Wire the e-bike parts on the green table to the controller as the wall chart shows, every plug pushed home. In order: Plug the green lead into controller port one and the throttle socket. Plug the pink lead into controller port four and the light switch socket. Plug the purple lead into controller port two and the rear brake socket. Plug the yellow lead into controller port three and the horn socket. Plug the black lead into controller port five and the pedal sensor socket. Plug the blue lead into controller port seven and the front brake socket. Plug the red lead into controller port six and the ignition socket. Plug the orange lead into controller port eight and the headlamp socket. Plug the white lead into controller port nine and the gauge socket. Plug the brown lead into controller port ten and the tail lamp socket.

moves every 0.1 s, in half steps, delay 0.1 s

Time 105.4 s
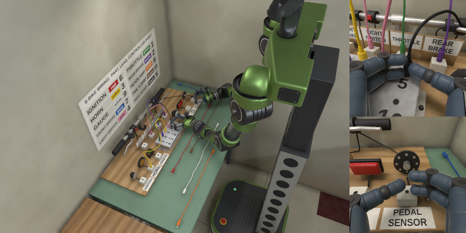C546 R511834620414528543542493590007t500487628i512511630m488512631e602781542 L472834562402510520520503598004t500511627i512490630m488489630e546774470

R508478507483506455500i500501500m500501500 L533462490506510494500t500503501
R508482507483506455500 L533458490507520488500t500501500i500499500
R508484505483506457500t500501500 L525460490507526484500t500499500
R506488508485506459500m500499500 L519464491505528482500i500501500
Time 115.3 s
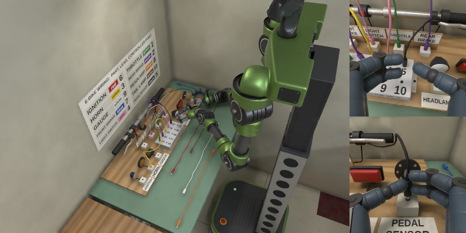C546 R509835620410507543543491590002t500491628i512510631m488511631e599780548 L484818559415543530536506593013t500515630i512486631m488486631e555780446

Rt500510494i500490493m500488492
Rt500511493i500488492m500487491
Rt500513492i500487491m500485491
Rt500513491m500485490
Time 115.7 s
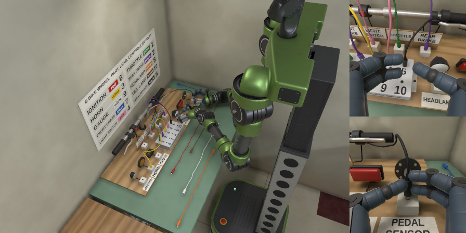C546 R509835620410507543543491590002t500491628i512510631m488511631e599780549 L484818559415543530536506593013t500515630i512486631m488486631e555780446

R502504498
R504508496
R508512496
R512514493
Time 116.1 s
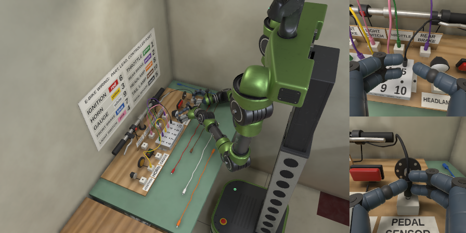C546 R509835620410507543543491590002t500491628i512510631m488511631e599780549 L484818559415543530536506593013t500515630i512486631m488486631e555780446

R513518491
R513520491t500514490i500487492m500485491
R509522491
R508524494
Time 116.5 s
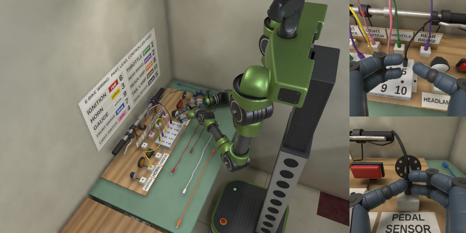C546 R510837619410506543543491590002t500491628i512510630m488511632e599780549 L484818559415543530536506593013t500515630i512486631m488486631e555780446

R504518498
hold
hold
hold
R502508498
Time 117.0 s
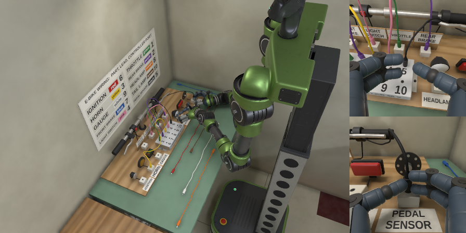C546 R510838619410506543543491590002t500491628i512510631m488511632e598780550 L484818559415543530536506593013t500515630i512486631m488486631e555780446

R502500498t500510493i500491494m500489493
Rt500501499i500499498m500497497
R506494496t500495501i500504499m500503498 L502498498498502500500
R521470489498500496500t500493502i500505500m500504499 L505496486490508503500
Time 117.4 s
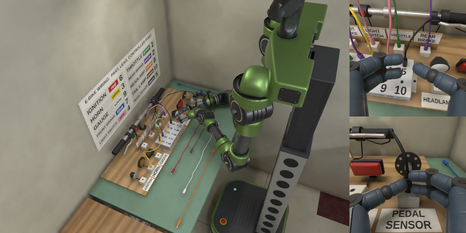C546 R510838619410507543543491590003t500491628i512510631m488511631e599780549 L484818559415543530536506593013t500515630i512486631m488486631e555780446

R539440480498500492500t500493502i500505500 L510492471480518503500
R549412475493500484500t500496501 L513488457472524504500
R550402471491500477500t500499500i500501500 L513484451468528504500
R546414471490494471500 L511486445468530504500
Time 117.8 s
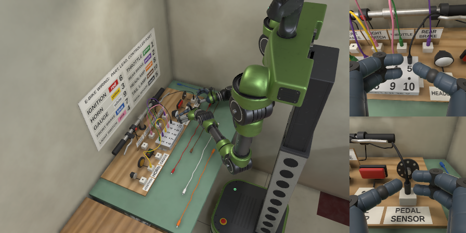C546 R516828616411514543542491590013t500484629i512515630m488515631e604781540 L485817555417545533544517588013t500515630i512486631m488486631e556781442

R542434471494488466500t500501500 L506488441468530504500
R534460472502480466500 L502490436468530504500
R528478470508474465500 L502490432468530504500
R522488465512468467500 L500490428468530504500
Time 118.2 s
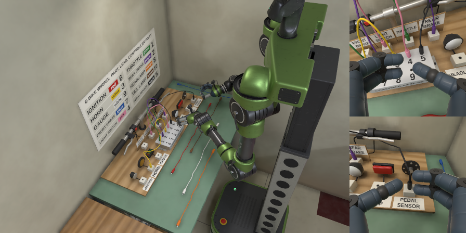C546 R522819612412530537535487593013t500484629i512515630m488515631e608781530 L486816547421549537556531577013t500515630i512486631m488486631e559781435

R520490461514466469500 L499490422468530504500
R517490453516466469500 L497492418466530504500
R515492447518466469500 L495494416466528504500
R514492441520466471500 L493496414466528504500
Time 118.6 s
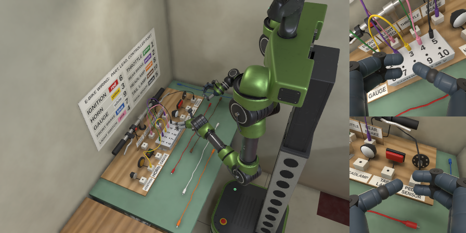C546 R525818606413544524514476596013t500485629i512515630m488515631e608781529 L486815534427555541567545558013t500515630i512486631m488486631e563781430

R512494435522466471500 L493496412468528504500
R512494429522468473500 L490498410468528502500
R509494421524468472500 L490498410466528504500
R507494415526470474500 L489500413466528504500
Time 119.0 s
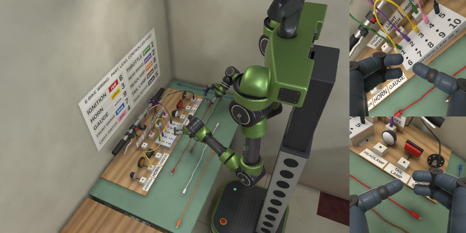C546 R527817595418556514491464593013t500485629i512515630m488515631e610780527 L485814520433561543574556537013t500515630i512486631m488486631e567780427

R504496408528470474500 L489502413466528504500
R504498400530470474500 L489504413466528504500
R503498392533472476500 L489506415466528504500
R503500384533474478500 L489508419466528504500
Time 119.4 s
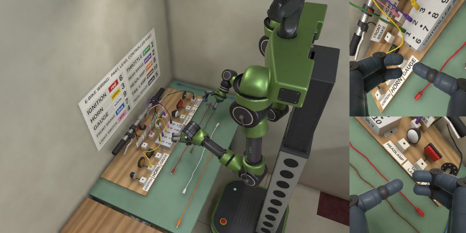C546 R528817578427567510467451581013t500485629i512515630m488515631e617779522 L483815504439568541577563510013t500515630i512486631m488486631e570780427

R500502378535478478500 L489508423466528504500
R500504376537482480500 L490510429468526504500
R498506374539484482500 L490512433468526504500
R498508378539490486500 L492514440468524504500
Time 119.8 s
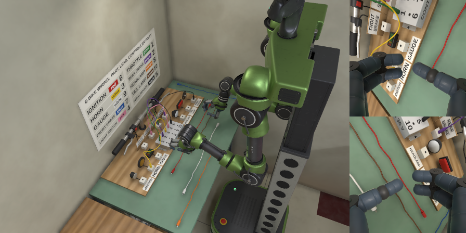C546 R528817561434573515452443567013t500485629i512515630m488515631e631776522 L481816493444573539576564488013t500515630i512486631m488486631e571780428

R498512380537494486500 L493516444470524504500
R499516386537500486500 L495518450470524504500
R499520392539506486500 L495520452468526504500
R502522402541512487500 L495524456468528504500
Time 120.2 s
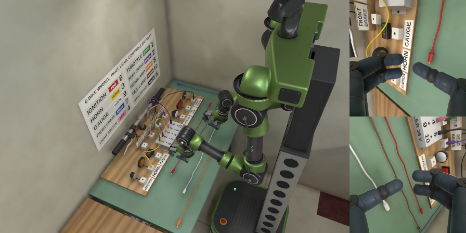C546 R528820540441574532443434549013t500485629i512515630m488515631e637775538 L480819482448579533570562464013t500515630i512486631m488486631e571780429

R503524416541518489500 L498526462466528504500
R506524434539524490500 L500530470466528504500
R509526451535528490500 L505532480466530504500
R510522469528526492500 L505526486472524504500
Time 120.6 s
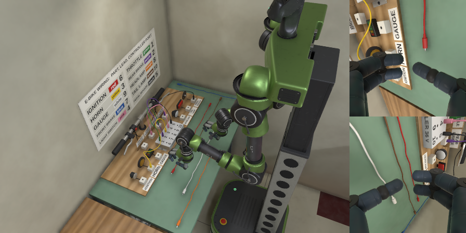C546 R528824527451567555444427539013t500485629i512515630m488515631e622779546 L479824476451583526561554442013t500515630i512486631m488486631e571780430

R507514484518516495500
R506504494508508498500
L502502500498502500500
hold
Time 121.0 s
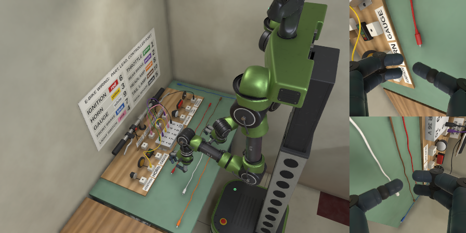C546 R529826524458562566445425536013t500485629i512515630m488515631e614780543 L480827475452585522555549432013t500515630i512486631m488486631e570780429

hold
L502498500
hold
R502502500
R502502502
R502502502
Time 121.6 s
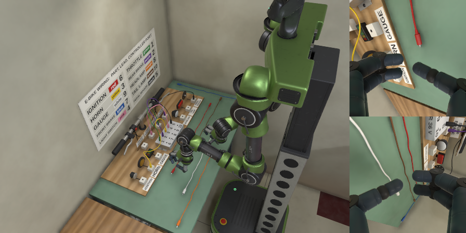C546 R529826524458563566445425537013t500485629i512515630m488515631e614780543 L480827475452585522555549432013t500515630i512486631m488486631e570780429

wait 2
R502500500
B500500496
B501499489
B501498480
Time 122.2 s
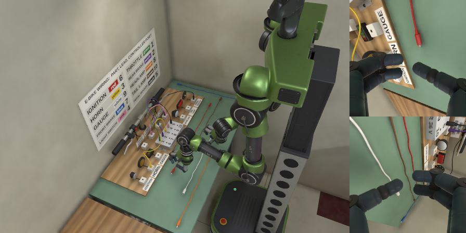C546 R529827525459563566445425537013t500485629i512515630m488515631e614780543 L480827475452585523554549432013t500515630i512486631m488486631e570780429

B502498471
B502498463
B502497456
B502496449
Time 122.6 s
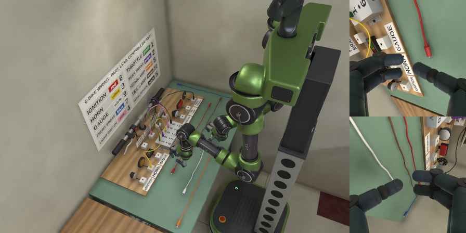C546 R533827531464563569448425541013t500485629i512515630m488515631e619780542 L480827486454585526549549428013t500515630i512486631m488486631e566780433

B503495442
B504495436
B504495431
B504494426
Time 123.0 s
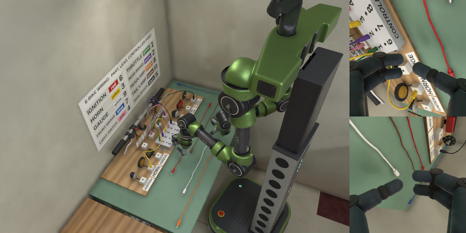C546 R543826544476563574456425549013t500485629i512515630m488515631e629780541 L482827508459585534536549421013t500515630i512486631m488486631e559780442

B504494422
B504494419
B504494417
B504493416
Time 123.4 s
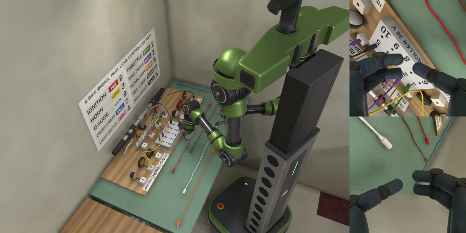C546 R558827558493563578468425558013t500485629i512515630m488515631e642780535 L492827537468585542517549415013t500515630i512486631m488486631e551780455

B505493415
B505494415
B504494417
B504494419
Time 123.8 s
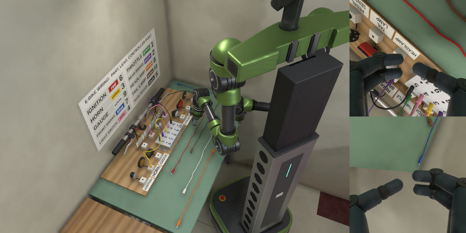C546 R577827568510563577481425563013t500485629i512515630m488515631e655780526 L507827562478585548498549413013t500515630i512486631m488486631e546780471

B504494422
B504494426
B504494430
B504495435
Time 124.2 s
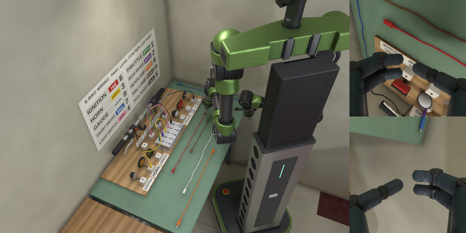C546 R598827574528563573497425566013t500485629i512515630m488515631e664780515 L529827584490585552478549416013t500515630i512486631m488486631e546780487

B503496442
B502496449
B502497455
B502497462
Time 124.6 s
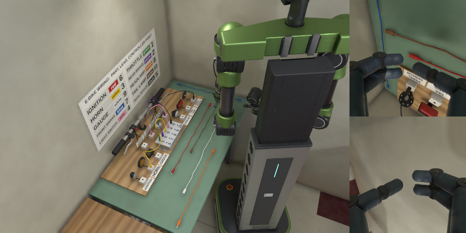C546 R617827575542563565510425565013t500485629i512515630m488515631e669780506 L551827599500585553461549422013t500515630i512486631m488486631e548780498

B502498471
B501498480
B501499488
hold
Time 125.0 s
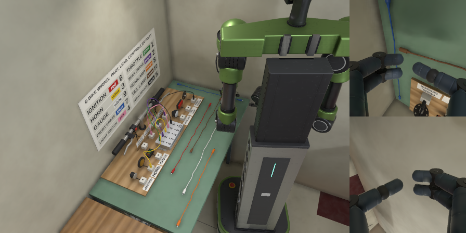C546 R626827574548563561516425564013t500485629i512515630m488515631e671780501 L562827604505585553454549426013t500515630i512486631m488486631e550780504

hold
hold
hold
hold
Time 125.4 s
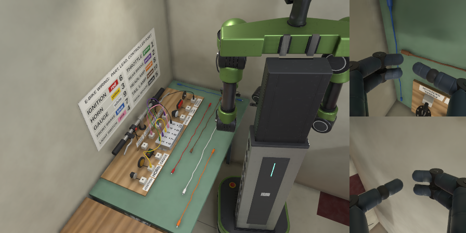C546 R627827574549563561517425564013t500485629i512515630m488515631e671780500 L563827605506585553454549426013t500515630i512486631m488486631e550780505

R481484516499502510500 L465486521501500504500
R460470532498502520500 L428472544499498510500
R442460550496502528500 L396462567499498512500
R438460560494502529500 L387462577499498512500
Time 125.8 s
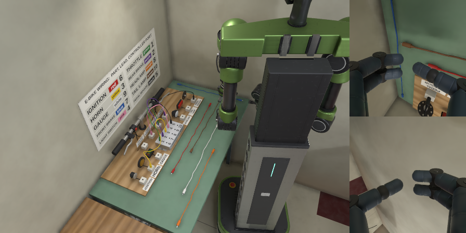C546 R624825576546565560520426564013t500485629i512515630m488515631e670781501 L559825608504585553453548426013t500515630i512486631m488486631e551780507

R438462566492502527500 L388466583499498510500
R439466568492502523500 L389470585497498510500
R443472571490502520500 L391474586497498510500
R444478574489500518500 L390476588496498507500
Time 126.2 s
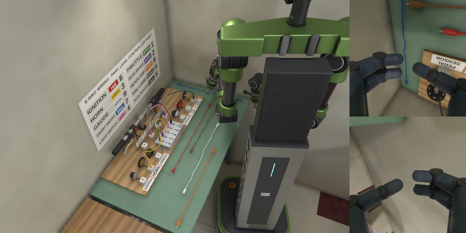C546 R612818588535575556533434567013t500485629i512515630m488515631e661781509 L538819623498586552451544425013t500515630i512486631m488486631e553781521

R446482576486500515500 L392480590496496507500
R445488578484500512500 L393482593
R446494581483500508500 L395486593495498505500
R448502581480500505500 L397490594495498503500
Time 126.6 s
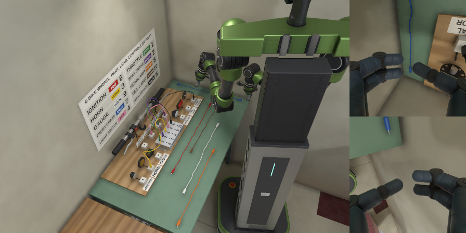C546 R604816600530581551538441571013t500485629i512515630m488515631e650779521 L522817636495587550450541424013t500515630i512486631m488486631e549778539

R451512580477500502500 L397496594493498502500
R452520574473502499500 L397502596493496502500
R460530562471502494500 L399512594491498502500
R468538547470502489500 L402522591491498502500
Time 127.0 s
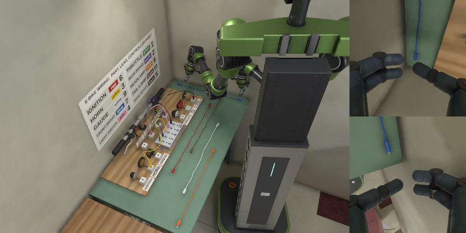C546 R595818613529587540539451578013t500485629i512515630m488515631e639773537 L505817653494589546451538422013t500515630i512486631m488486631e541771558

R480542528473502486500 L415542576491498504500
R486544513475502487500 L430560559491496504500
R494534500480502488500 L453556535493496504500
L477534514495498503500
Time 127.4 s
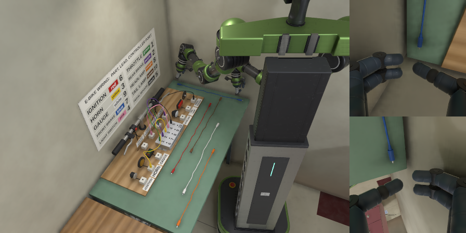C546 R590826619537590523537463585013t500485629i512515630m488515631e629763551 L488825668492591540452532418013t500515630i512486631m488486631e532757577

R501506496
hold
hold
hold
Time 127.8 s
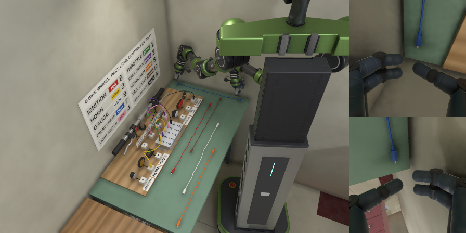C546 R590828619539590520537465586013t500485629i512515630m488515631e627760554 L486828669491592539452530418013t500515630i512486631m488486631e529751582

L502498499
hold
R502498499
R505496497
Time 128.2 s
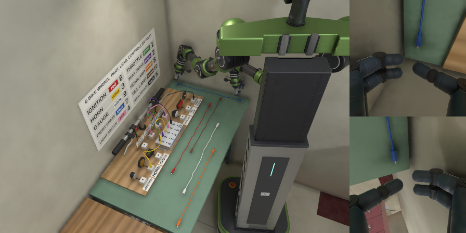C546 R590828619539590520537465586013t500485629i512515630m488515631e627760554 L486828669491592538452530418013t500515630i512486631m488486631e529751583

hold
hold
hold
hold
R501504498 L501504498e498500506
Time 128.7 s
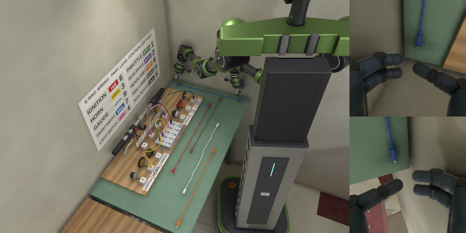C546 R591828619539590520537465586013t500485629i512515630m488515631e627760554 L486828669491592539452530418013t500515630i512486631m488486631e529751583

R501518498e499516504 L501518496e498514506
R501538498e499534504 L501536496e498530506
R502552499e499546504 L503550497e498542506
R502558499e499552504 L502556499e498548506
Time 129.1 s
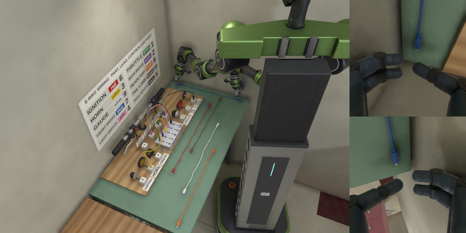C546 R590832619539590520537465586013t500485629i512515630m488515631e627762554 L486832669491592538452530418013t500515630i512486631m488486631e529754583

R502552499e499554504 L502550499e499552504
R501536496e499540502 L503534497e499540502
R501516496
hold
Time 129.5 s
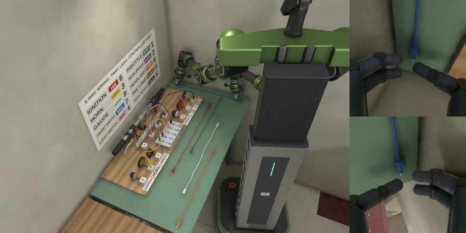C546 R591840619539590520537465586013t500485629i512515630m488515631e627771554 L486840669491592538452530418013t500515630i512486631m488486631e529763583

hold
L501498496
hold
hold
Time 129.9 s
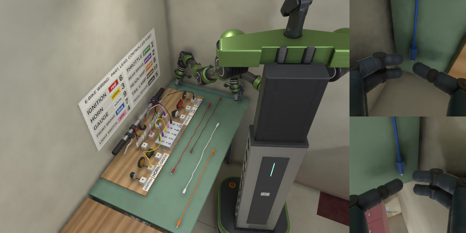C546 R590840619539590520537465586013t500485629i512515630m488515631e627772554 L486840669491592539452530418013t500515630i512486631m488486631e529764582

R501520502496496501500 L499516502504500501500
R499540504493492502500 L499534504505500504500
R499548504493492502500 L499544504
R500542500496494501500 L500540500
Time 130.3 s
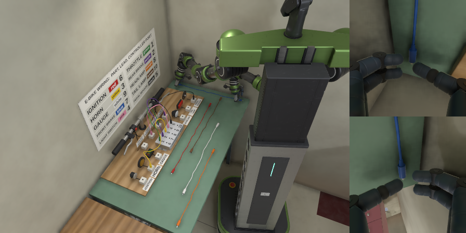C546 R590844620538591518535468588013t500485629i512515630m488515631e626771556 L486844670490591540452531418013t500515630i512486631m488486631e529763583

R501530496498498501500 L501528496
R501520490496500501500 L501518488498500501500
R496510484495502505500 L497506482495498503500
R492502477492504506500 L492500475491498504500
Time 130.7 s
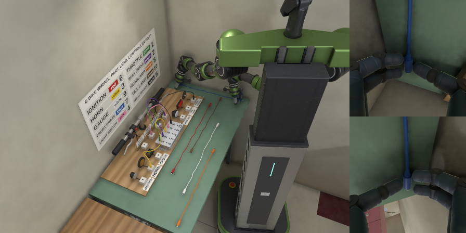C546 R590849619537591517534470589013t500485629i512515630m488515631e624768558 L485849670490591540451530418013t500515630i512486631m488486631e528759587

R489500472488504507500 L490498470488496505500
R489500472486504504500 L490498468488496507500
R488504482487504501500 L496502476491496510500
R494508492491502495500 L504504485497498512500
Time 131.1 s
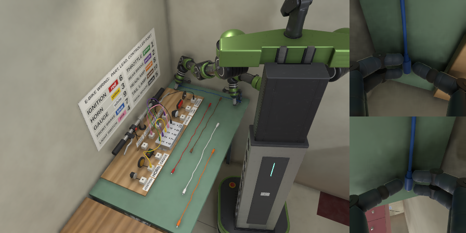C546 R588850615535593510536477590013t500485629i512515630m488515631e624768559 L484850666486593534452524415012t500515630i512486631m488486631e527758587

L508504492t500501500
R501504498
Rt500498502 Lt500502501
Rt500497502
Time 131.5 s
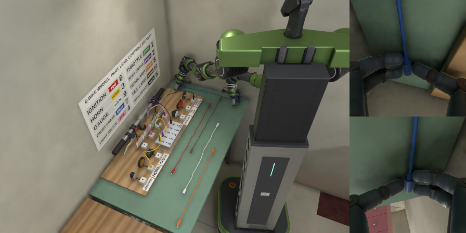C546 R587851615537593507536479591011t500487628i512515630m488515631e621762563 L484850665482593533452521415011t500514628i512486631m488486631e529759587

Rt500497503 Lt500503502
Rt500496503
Rt500502502i500495500m500495500 Lt500497501i500505500m500505500
Rt500503501
Rt500503501m500495500 Lt500496501i500505500m500505500
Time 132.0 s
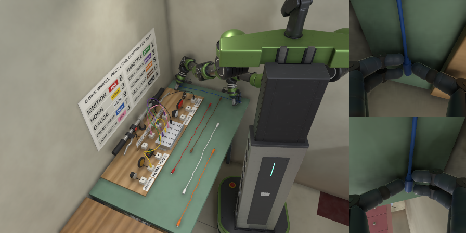C546 R587851615537593507536479591008t500488628i512513630m488513631e621762563 L484850665482593533452521415008t500513629i512487631m488487631e529759587

R504502499501500498500t500499501i500499500m500499500 Lt500501501i500501500m500501500
Rt500505497i500495497m500494497 Lt500495497i500506497m500506497
Rt500511493i500490495m500490494 Lt500488492i500511494m500511494
Rt500516489i500486492m500486491 Lt500484488i500514491m500514491
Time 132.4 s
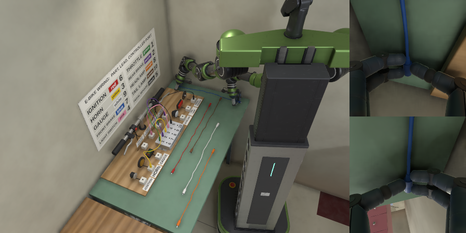C546 R587851615537593507536479591005t500489628i512511630m488511631e620761564 L484850665482593533452521415005t500511628i512489631m488489631e529759587

Rt500514490i500487493 Li500513492
Rt500513491 L502500494502500501500t500486491
hold
R503496497502500499500 L502494494502500499500
